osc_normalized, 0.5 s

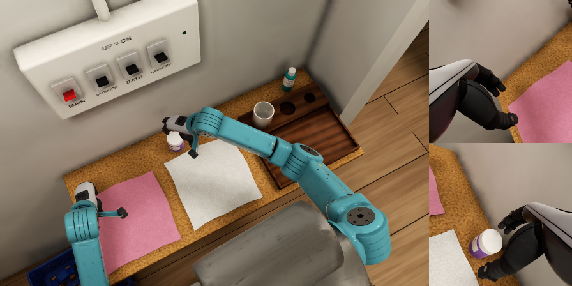R 575 -37 106, 0 0 -100, 87 49 0, 77, tips 16 1 125, 22 93 126, 4 93 126. L 475 267 164, 0 0 -100, -100 0 0, 46, tips 15 -16 125, 21 -78 125, 4 -77 125. Base. Camera 86 98 1214, 35 -19 -92, -46 -89 0

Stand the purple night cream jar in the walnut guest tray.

[0.156, 0.080, -0.263, 0.012, -0.006, 0.000, -0.31, 0.001, 0.072, 0.000, -0.007, -0.058, 0.000, 0.000, -0.037, -0.006, 0.000, 0.000, 0.000, 0.000, 0.000, 0.000, 0.03, 0.000, 0.000, 0.000, 0.000, 0.000, 0.000, 0.000, 0.000, 0.000, 0.000, 0.000, 0.000]
